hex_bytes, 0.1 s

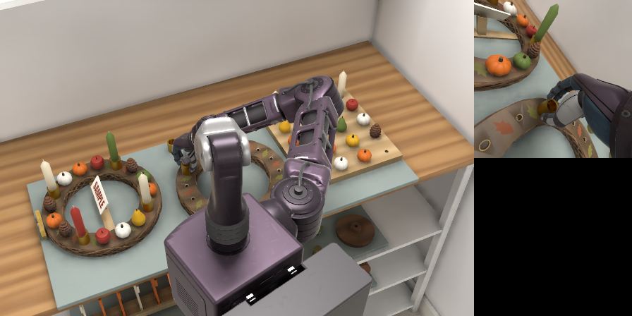R -144 1140 1077, 0 100 0, -68 0 73, 28, tips 12 18 105, 20 58 106, 5 59 105, -8 36 47, -18 35 43. Base. Camera 2074, -1 72 69, 100 1 0

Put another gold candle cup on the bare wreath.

8007FA7DD800800800A6A7FE8148008008127FF8008008008067F9822800800800800800800
